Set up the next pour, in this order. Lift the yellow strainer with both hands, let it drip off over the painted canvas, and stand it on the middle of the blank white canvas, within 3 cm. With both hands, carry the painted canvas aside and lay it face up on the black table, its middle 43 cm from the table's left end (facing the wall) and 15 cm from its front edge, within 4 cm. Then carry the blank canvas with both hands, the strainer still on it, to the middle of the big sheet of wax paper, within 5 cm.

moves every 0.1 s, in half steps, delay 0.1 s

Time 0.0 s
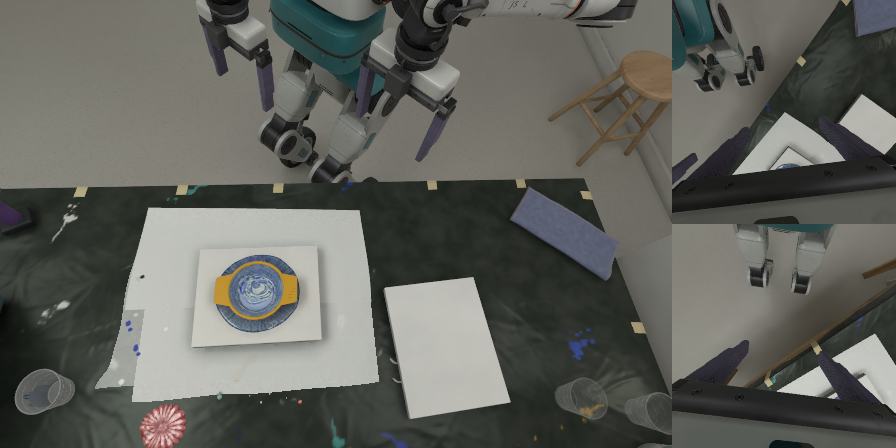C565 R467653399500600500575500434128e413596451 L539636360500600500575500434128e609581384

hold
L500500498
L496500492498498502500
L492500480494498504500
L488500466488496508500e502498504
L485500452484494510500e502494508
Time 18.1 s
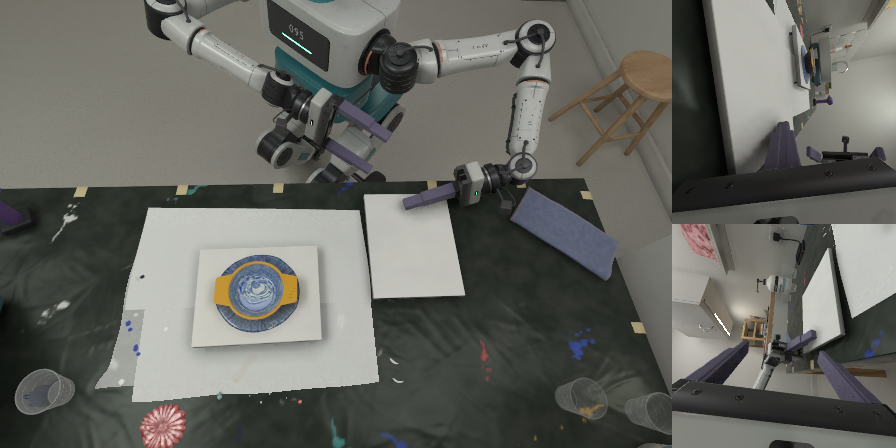C565 R540669372584514448488599508128e420647445 L558693354408533481467406493000e629645437

R502508498504500500500 L504480502
R502512496506502502460 L510484500500502500515
R504514496508502502471 L522480500
R506516496508500502470 L532472498500498502540
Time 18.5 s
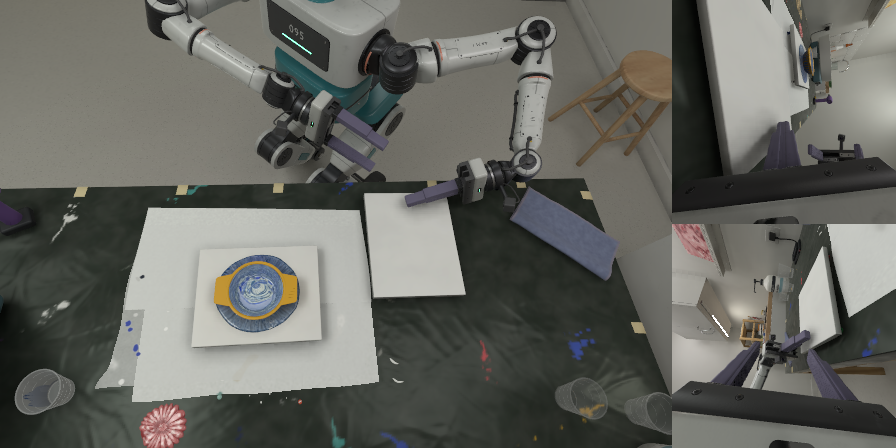C565 R541671371584516448488599511070e422645445 L560689354408534482467406493000e629644438

R504518494510500502500 L546470495498496504540
R504518494510502502480 L556470491498494506540
R506518494508502502500 L566472485498490510540
R504516494508502500500 L572476479496486514540
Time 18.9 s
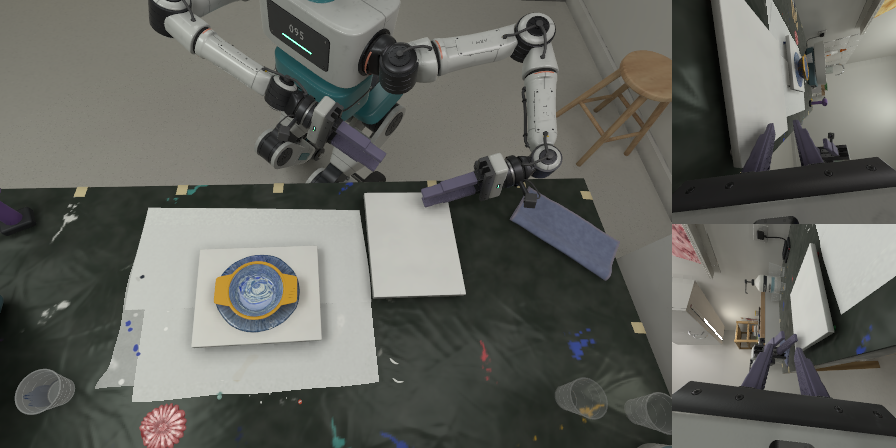C565 R542675370583521449487597518029e424643444 L571683353407531478470405493052e628644441

R504514496508500500500 L572482477496484514529
R502512496508500502500 L568486479496486514500
R502510496 L556498483498488510500
R502508498504500502500 L538512487498492508500
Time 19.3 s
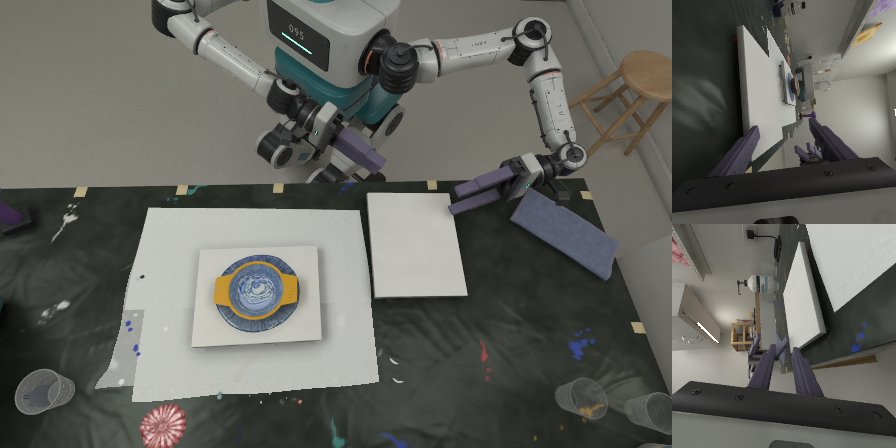C565 R542678368583525449486596524029e426642443 L586679348408520467481402493091e629649441

R500504500 L520522490498494504500
L508526496
L502522500
L500516500500500500500
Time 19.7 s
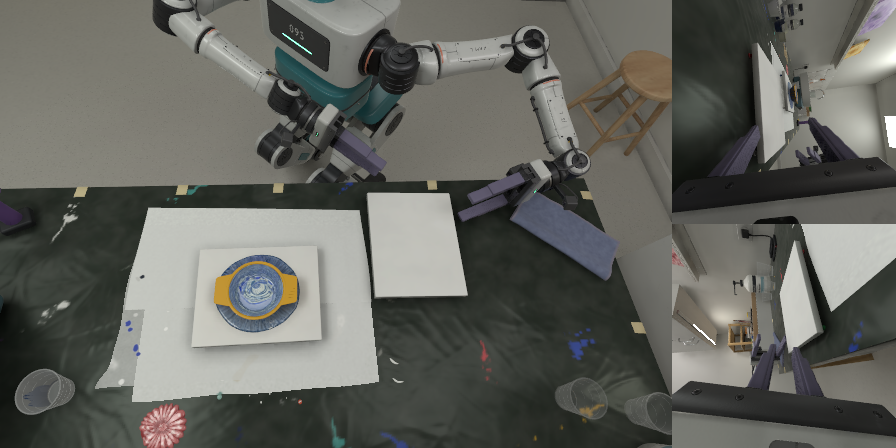C565 R542678369583526450485596525029e426642443 L590683347408517464484402494091e630653440

L500510500
hold
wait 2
L500502498
L504504496
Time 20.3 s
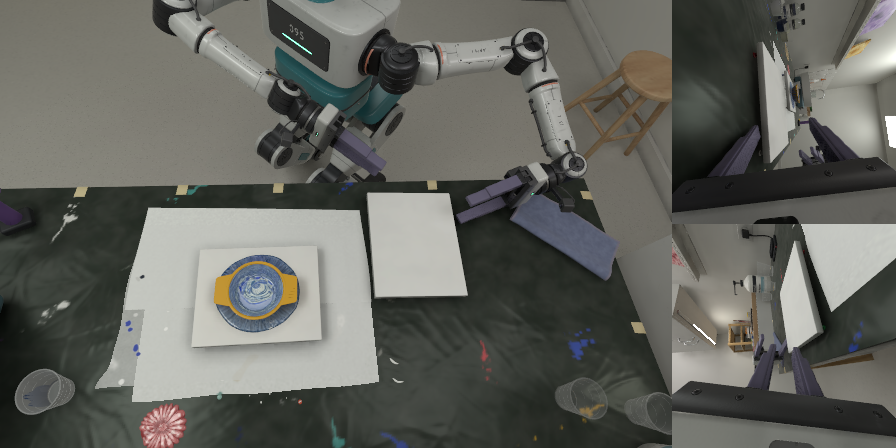C565 R542678368583526450485596525029e426642443 L590685347408517464484402493091e630653440

L506504496
L506504496
L504506498
L502508500
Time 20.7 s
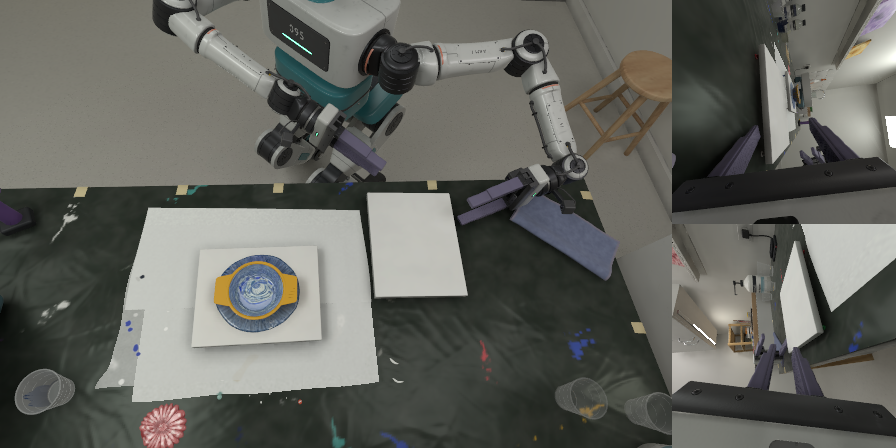C565 R542678368583526450485596525029e426642443 L591686346408517464484402493091e630654439

L502508500
L500510500
L500512500
L500500500
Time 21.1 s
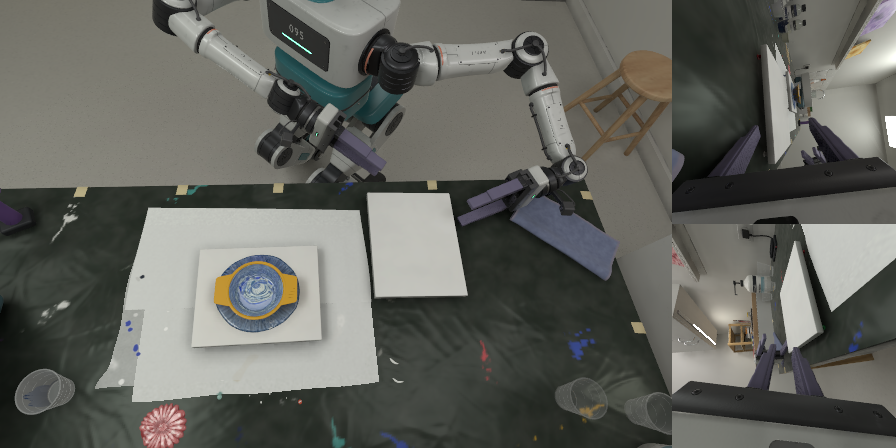C565 R542678369583526450485596525029e426642443 L592687346408516464485401494090e630655438

hold
hold
hold
hold
hold
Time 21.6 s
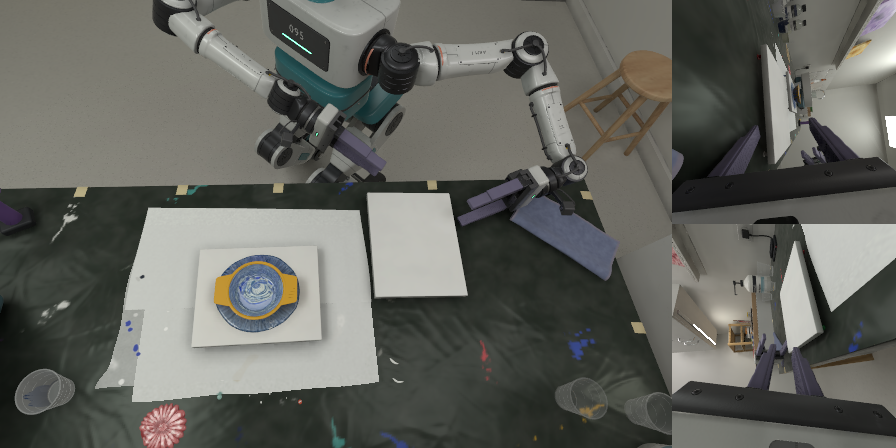C565 R542678368583526450485596525029e426642443 L591687346408517464484401494091e630654438

R502508498 L496500498
R504516498 L490500498
R506526496 L482500498500500502500
R508534496 L478500500
R510538496500498500500 L478500498
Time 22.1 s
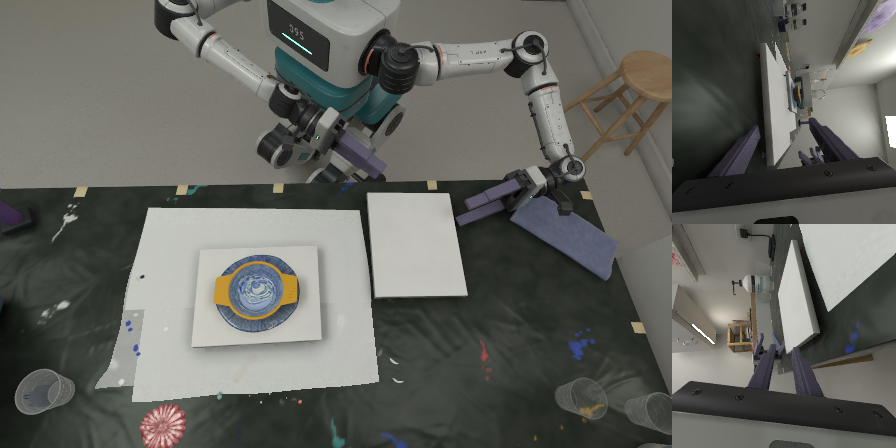C565 R543682368583526450485596525029e427646441 L589687345408517464485401493091e630654439

R508536496 L478500498500498500500
R506530496 L478500498
R504520498 L478500500
R502510498 L482500500498500502500
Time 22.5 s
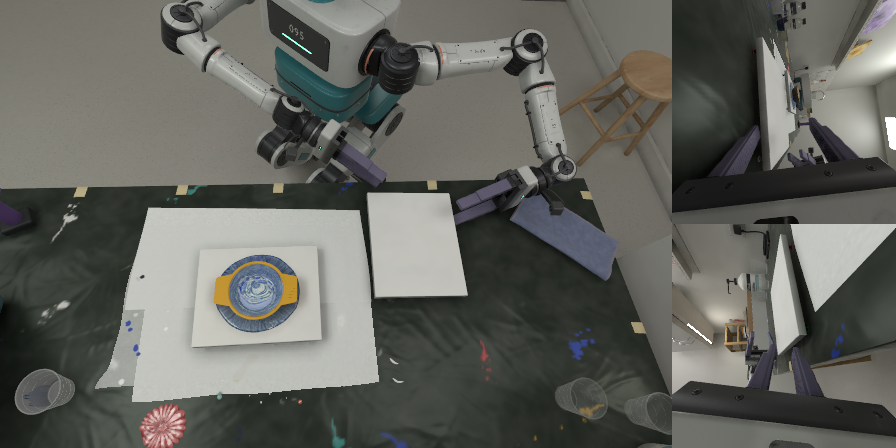C565 R545690367583526451485596525029e428653440 L584687345409517463485401493091e630654440

L488500500
hold
R500500500
hold
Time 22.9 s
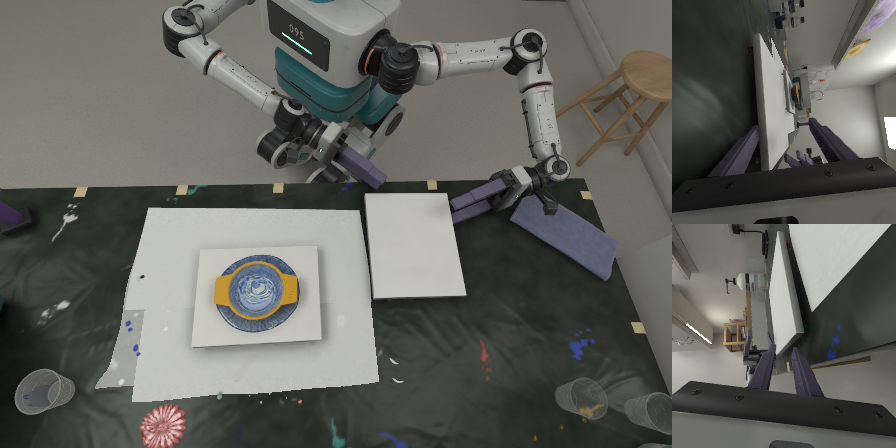C565 R545690367583526450485596525029e428653439 L582687345409516463486401494091e630654441

hold
L498500498500500500460
L498500498500500500460
L498500500500500500460
hold
L500500500500500500460
L502500500500500500460
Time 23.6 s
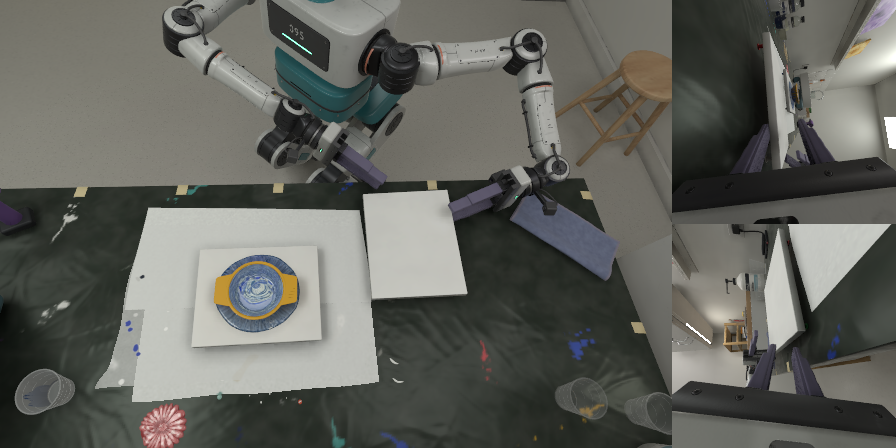C565 R545690367583526451485596525029e428653439 L582687345409516463485401494051e630654441

L502500500500500500460
L500500500500500500460
L500500500500500500460
hold
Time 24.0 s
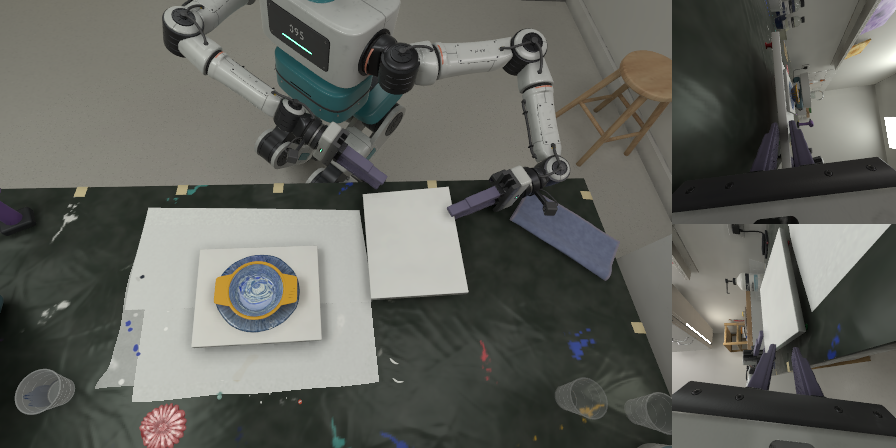C565 R545690367583526451485596525029e428653439 L582687345409516463485401494013e630654441

hold
hold
R506502490
R516506472
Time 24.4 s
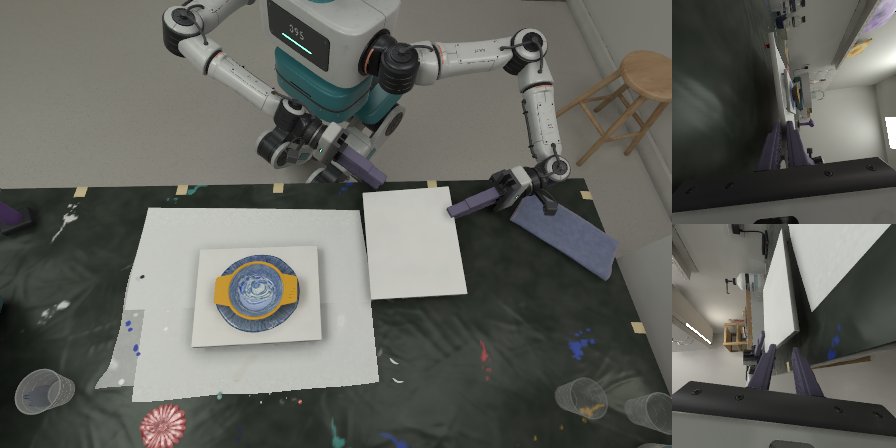C565 R546691366583526450485596525029e429653439 L582687345409516463485401494010e630654441

R522506464
R518504468
R510502478
R504502490
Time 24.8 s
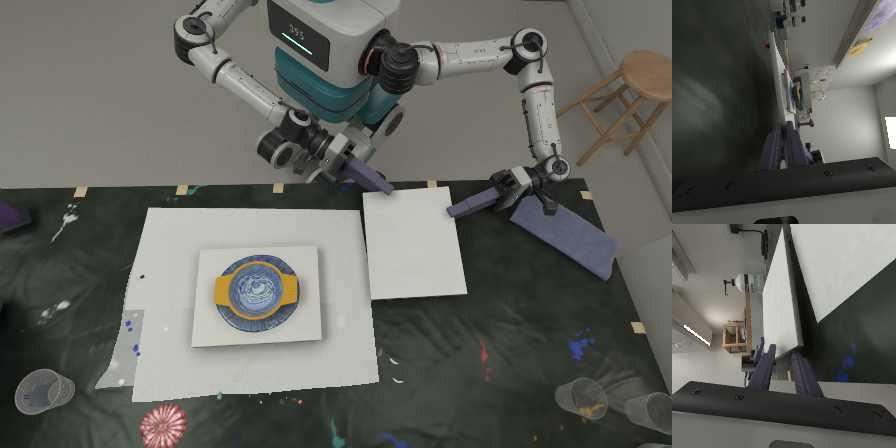C565 R550692359583526451485596525030e435656436 L582687345409516462485401494010e630654441

hold
hold
R500500500500500500479
hold
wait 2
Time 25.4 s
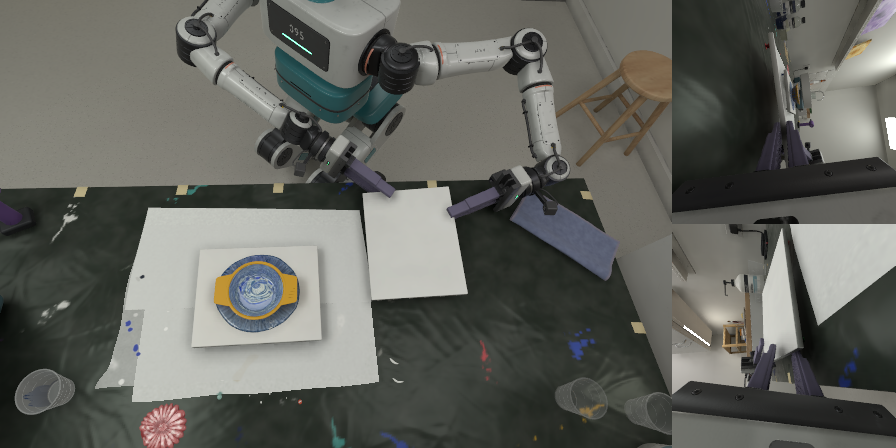C565 R550692359583526451485596525026e435657436 L582687345409516462485401494010e630654441

hold
hold
R502502502500500502500 L498498500
R502500502498500502500 L498494500496500500500
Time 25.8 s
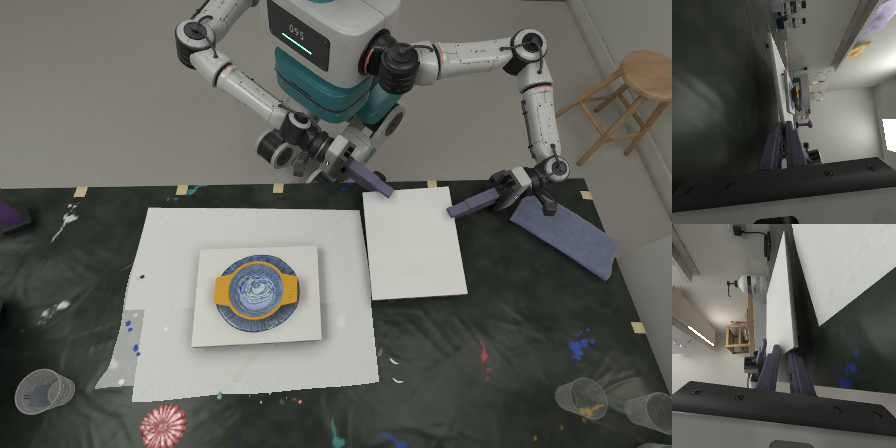C565 R549691359583523450488597523016e434660436 L582687345409515463487401493008e630654441

R502494502494500500500 L500490500494500504500
R502486502490502500500 L500486500494500506500
R502478502488502498500 L500484500494500508500
R502472502484500494500 L500480500494500512500
